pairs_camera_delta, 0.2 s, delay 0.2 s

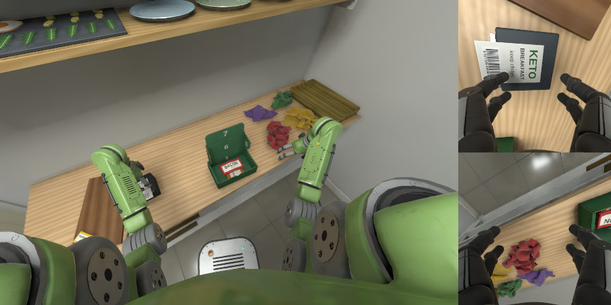R 314 10 774, -12 36 93, -99 6 -15, 110, tips 18 -63 147, 18 63 147, -18 63 147, -18 -63 147. L -421 126 740, -8 44 90, -55 -77 33, 81, tips 18 48 147, 18 -49 146, -18 -48 146, -18 49 146. Base. Camera 1661, 0 -56 -83

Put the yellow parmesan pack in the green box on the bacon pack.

R: position x=+0 y=+0 z=+0 grip=-1 index index_x=+0 index_y=-1 index_z=+0 middle middle_x=+0 middle_y=+0 middle_z=+0 ring ring_x=+0 ring_y=+1 ring_z=+0 | L: position x=-83 y=+54 z=-35 rotation rx=-3.4 ry=+5.4 rz=+14.7 grip=-1 thumb thumb_x=+0 thumb_y=+0 thumb_z=+0 index index_x=+0 index_y=+0 index_z=+0 middle middle_x=+0 middle_y=+0 middle_z=+0 ring ring_x=+0 ring_y=+0 ring_z=+0 | base forward=+0 left=+0 turn_left=+0.0
